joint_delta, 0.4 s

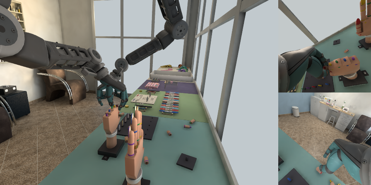R joints 6 50 -67 102 43 -28 3, 232 -129 122, -28 8 -96, 63 77 -12, 17, tips 15 25 124, 15 70 126, 6 43 73, -10 40 66. L joints -20 12 -56 103 27 -73 -81, 48 -78 171, 0 -2 -100, 64 77 -1, 12, tips 15 -33 124, 24 -59 125, 7 -60 125, -10 -43 56. Torso joints 676. Camera -503 283 425, 72 -63 -28, -66 -75 2

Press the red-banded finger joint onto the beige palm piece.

R277349728376091603631501t500500500i500500500m501500501r500501500 L502503498498503503500488t502488497i499506499m500506498r500500500
